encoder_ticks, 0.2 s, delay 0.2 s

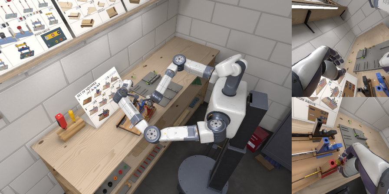R joints 95 12 -109 94 67 -97 135, 550 -50 92, 0 1 -100, 62 -78 0, 3, tips 10 34 123, 16 60 124, 7 43 67, -10 40 59, -21 39 54. L joints 75 20 -57 59 120 -58 -59, 683 -20 264, 10 -57 -82, -14 81 -58, 18, tips 15 -31 124, 21 -64 125, 4 -63 125, -12 -64 122, -27 -66 110. Torso joints 724. Base. Camera 172 970 1253, 26 -67 -70, -93 -36 -1
3126,2181,808,3119,2809,939,3586,3,10,34,123,16,60,124,7,43,67,-10,40,59,-21,39,54,2901,2272,1397,2715,3414,1388,1377,18,15,-31,124,21,-64,125,4,-63,125,-12,-64,122,-27,-66,110,724,0,0,2048

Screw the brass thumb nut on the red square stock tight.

3156,2255,771,3234,2697,1097,3377,10,11,28,124,16,64,125,7,43,69,-10,40,61,-21,39,55,2899,2272,1397,2716,3414,1390,1376,18,15,-31,124,21,-64,125,4,-63,125,-12,-64,122,-27,-66,110,726,0,0,2048
